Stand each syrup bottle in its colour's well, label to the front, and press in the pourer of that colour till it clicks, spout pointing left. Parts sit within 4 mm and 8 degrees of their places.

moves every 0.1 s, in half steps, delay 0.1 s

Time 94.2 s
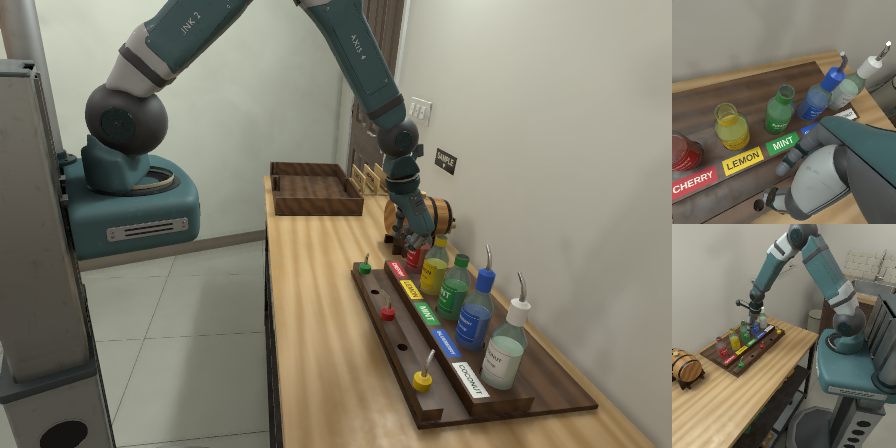C523 R542588436485584551564548440009t515530624i515564625m506543574e473464415

R453542576504566527500
R459548557499558523500
R466556538498544516500
R478548519498532512500
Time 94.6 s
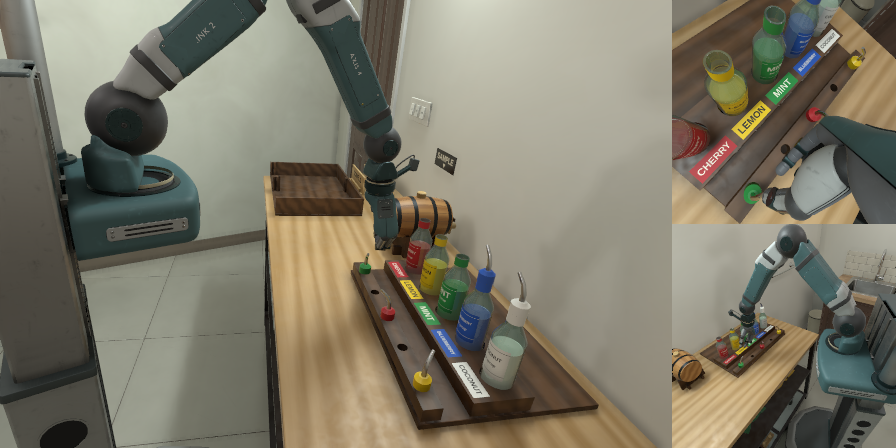C523 R531598455496579561515561422009t515530624i515564625m506543574e475469425

R489534506497522507500
R496516500499512504500
hold
hold
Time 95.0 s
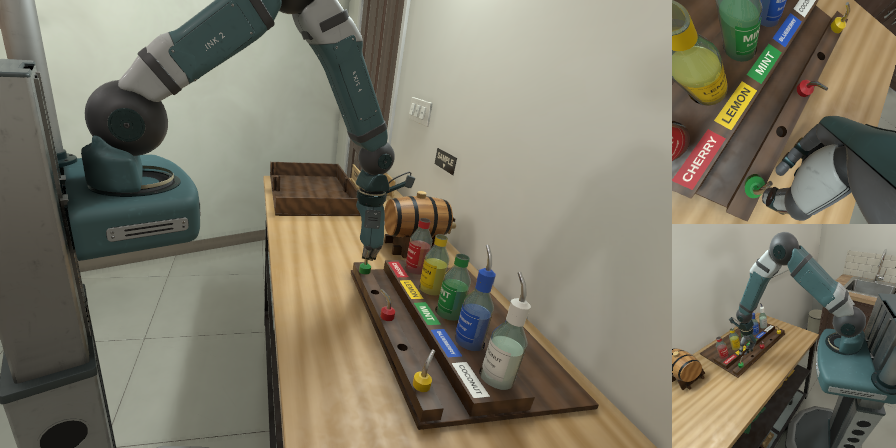C523 R528606458502580560498560420009t515530624i515564625m506543574e478474429

R500508504
R500516511500498500500
R500524517500496500500
R498526521500496500500
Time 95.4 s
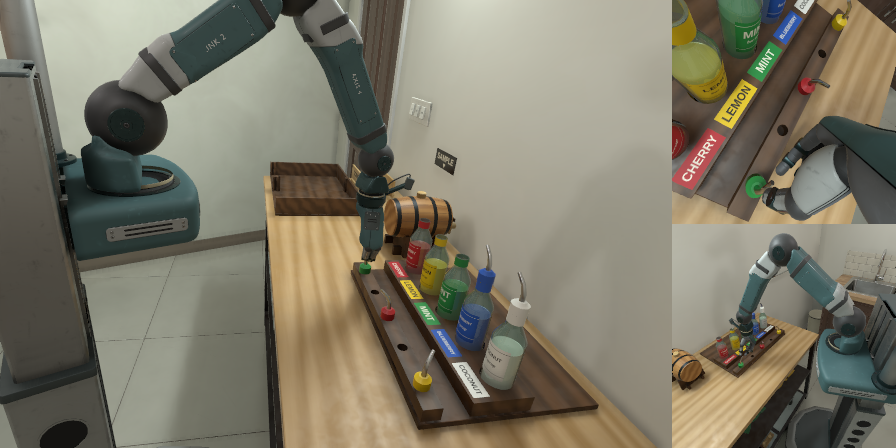C523 R528607459502580560498560420009t515530624i515564625m506543574e479475430

R498524521500496500500t500504499i500496499m500500499
R500516517t500502500i500498500m500501500
R501510509500498500500t500503499i500497499
Rt501506499i501495499m500500498
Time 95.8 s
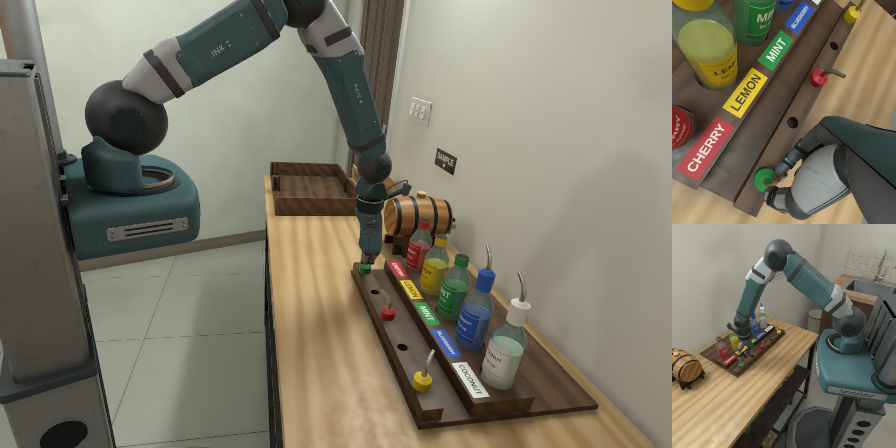C523 R528612463500580560500560420006t515532624i516562625m506543574e481479433

Rt500501500i500499500m500499500
Rt500502500i500497500m500500499
Rt500501501i500499501m500500501
Rt499502501i500498501
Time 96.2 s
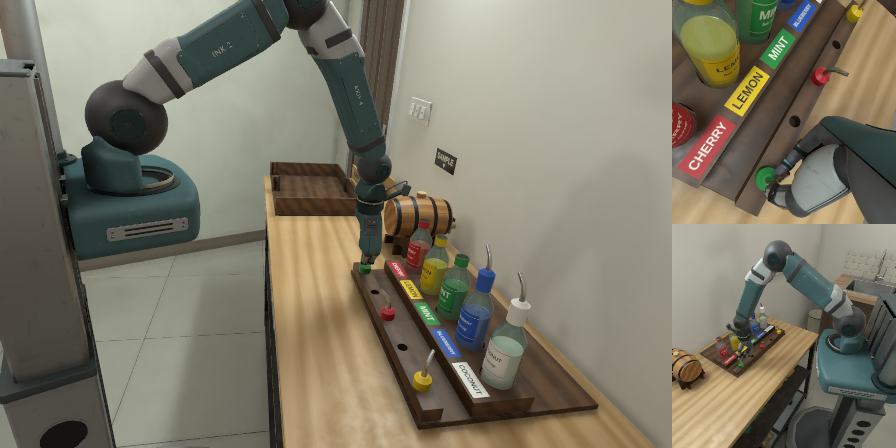C523 R528612463500580560500560420001t516535624i516559625m506543573e481479434

Rt499502501i500497501
Rt499504500i500495500
Rt500500499i501494500
Rt501504499i501496499
